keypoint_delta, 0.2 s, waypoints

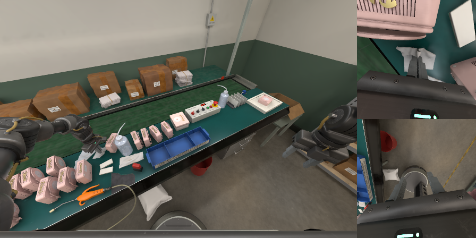R 446 431 206, 0 100 0, 80 0 -60, 56. L -529 725 404, 0 100 0, -17 0 -99, 2. Base. Head 0 46. Camera 739, 0 72 70, 100 0 0

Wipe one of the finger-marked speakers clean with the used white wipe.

R500500500 L499480501502500504500500495 B500500500
